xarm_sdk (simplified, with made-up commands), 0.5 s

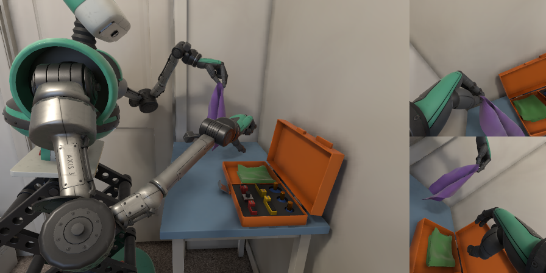R 522 -137 940, 63 31 -72, 39 68 63, 55, tips 15 12 124, 23 82 125, 6 82 126, -10 40 66, -21 39 59. L 542 122 1089, 33 -30 -89, -92 11 -38, 0, tips 15 -42 125, 24 -51 126, 6 -48 126, -10 -43 56, -22 -42 51. Base. Camera 187 -756 1175, 29 90 -31, 95 -30 3
right.set_servo_cartesian([522.5, -136.7, 940.0, 138.8, 17.7, 135.4])
right.set_gripper_position(490)
right.move_thumb(15.0, 11.5, 124.5)
right.move_index(23.4, 82.0, 125.5)
right.move_middle(6.4, 81.7, 125.5)
right.move_ring(-10.1, 40.0, 66.1)
right.move_little(-21.4, 39.0, 59.5)
left.set_servo_cartesian([542.2, 122.2, 1088.9, -157.2, -14.1, -102.8])
left.set_gripper_position(0)
left.move_thumb(15.3, -42.1, 125.5)
left.move_index(23.7, -50.7, 125.9)
left.move_middle(6.5, -48.0, 126.4)
left.move_ring(-10.5, -42.9, 55.8)
left.move_little(-22.0, -42.0, 50.9)
base.move(0.0, 0.0, 0.0)

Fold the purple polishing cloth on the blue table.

right.set_gripper_position(488)
right.move_thumb(15.1, 12.1, 124.5)
right.move_index(23.4, 81.6, 125.5)
right.move_middle(6.3, 81.2, 125.5)
right.move_ring(-10.1, 39.9, 66.1)
right.move_little(-21.3, 38.8, 59.6)
left.set_servo_cartesian([542.3, 122.2, 1088.8, -157.2, -14.1, -102.8])
left.move_thumb(16.5, -56.3, 120.8)
left.move_index(21.8, -43.9, 123.9)
left.move_middle(5.6, -41.7, 122.9)
left.move_ring(-10.2, -42.6, 56.0)
left.move_little(-21.4, -41.3, 51.1)
base.move(0.2, 0.0, 0.0)
